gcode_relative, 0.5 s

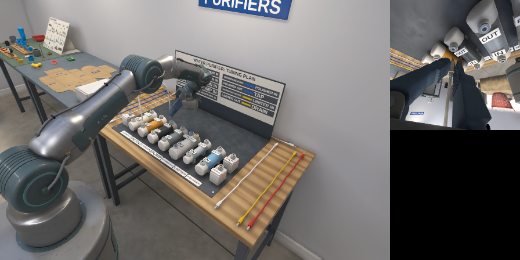R 598 379 125, -47 32 -82, -65 -76 8, 11. Base. Camera 146 -522 727, 45 68 -57, 85 -53 4

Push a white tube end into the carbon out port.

G91 G1 X3.9 Y1.2 Z-15.8 A-0.4 B0.4 C0.0 S0.1
